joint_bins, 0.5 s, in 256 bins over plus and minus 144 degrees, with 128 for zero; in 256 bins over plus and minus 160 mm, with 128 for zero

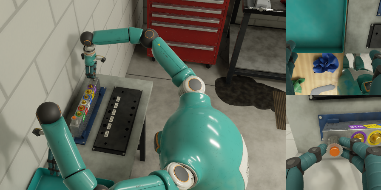R joints 125 68 -103 65 115 -87 -74, 604 -343 141, 1 1 -100, -6 100 1, 19, tips 0 -18 145, 12 17 146, -12 18 146. L joints 138 74 -79 84 -62 114 -44, 469 257 335, 0 0 -100, 0 -100 0, 126, tips 0 75 145, 12 -74 147, -12 -74 147. Torso joints 428. Base. Camera 42 757 1305, 17 -65 -74, -97 -24 -1

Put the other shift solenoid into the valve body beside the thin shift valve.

128 128 128 128 128 129 137 8 128 128 128 128 128 128 128 128 128 128 128 128 128 128 128 128 255 128 128 128 128 128 128 128 128 128 128 128 128 128
